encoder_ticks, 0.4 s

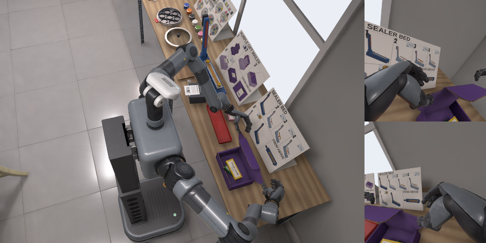R joints 67 85 -111 104 58 18 82, 568 -263 1031, 1 75 -67, 100 -2 0, 34, tips 17 21 123, 26 72 125, 6 72 125, -15 73 121. L joints 73 58 -114 100 99 24 55, 579 70 996, -6 -86 -50, -100 8 0, 34, tips 17 -21 124, 26 -72 125, 6 -72 124, -15 -72 121. Torso joints 817. Base. Camera -74 -574 2458, 19 47 -86, 96 -29 6
2806,3010,789,3234,2706,2255,2985,34,17,21,123,26,72,125,6,72,125,-15,73,121,2880,2706,749,3189,3173,2327,2670,34,17,-21,124,26,-72,125,6,-72,124,-15,-72,121,817,0,0,2048

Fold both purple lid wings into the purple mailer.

2682,2888,857,3143,2806,2375,2936,34,17,21,123,26,72,125,6,72,125,-15,72,121,2809,2667,779,3155,3191,2402,2685,34,17,-21,124,26,-72,125,6,-72,125,-15,-72,121,818,0,0,2048
